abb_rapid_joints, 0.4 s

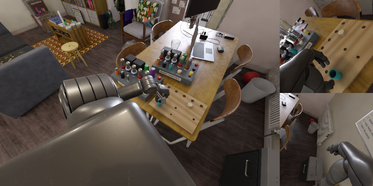R joints 114 38 -75 76 -102 94 -143, 554 -229 1335, 0 0 -100, 100 0 0, 96, tips 15 -12 123, 21 106 124, 4 106 125, -13 107 122, -28 104 102. L joints -15 34 1 122 23 -67 18, 353 318 838, 0 1 -100, -100 0 0, 42, tips 15 -18 124, 24 -75 125, 6 -75 125, -10 -40 66, -21 -39 59. Torso joints 369. Base. Head 58 54. Camera 32 61 1451, 31 49 -81, 85 -53 0
T_ROB_R: MoveAbsJ [114.1,37.9,-75.0,76.5,-101.8,94.1,-143.2], vmax, fine, tool0;
T_ROB_R: g_MoveTo 96.0;
T_ROB_R: Set_thumb [14.9,-12.0,123.1];
T_ROB_R: Set_index [21.1,105.6,124.2];
T_ROB_R: Set_middle [3.9,106.3,125.3];
T_ROB_R: Set_ring [-12.5,106.7,121.6];
T_ROB_R: Set_little [-28.1,104.4,102.2];
T_ROB_L: MoveAbsJ [-15.0,34.4,1.5,122.4,23.2,-67.3,17.8], vmax, fine, tool0;
T_ROB_L: g_MoveTo 42.5;
T_ROB_L: Set_thumb [14.8,-17.8,123.9];
T_ROB_L: Set_index [24.1,-75.2,124.8];
T_ROB_L: Set_middle [5.9,-75.2,125.0];
T_ROB_L: Set_ring [-10.1,-40.2,66.2];
T_ROB_L: Set_little [-21.2,-39.2,59.3];
Set_torso [368.9];
Set_base [0.0,0.0,0.0];
Set_head [57.8,54.4];

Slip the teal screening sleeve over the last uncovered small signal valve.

T_ROB_L: MoveAbsJ [-15.1,33.9,1.0,121.6,22.6,-66.3,17.6], vmax, fine, tool0;
T_ROB_L: g_MoveTo 42.2;
T_ROB_L: Set_thumb [14.9,-17.9,123.8];
T_ROB_L: Set_index [24.1,-75.3,124.8];
T_ROB_L: Set_middle [5.9,-75.1,124.8];
T_ROB_L: Set_little [-21.5,-39.3,58.8];
Set_base [-0.1,-0.1,0.0];
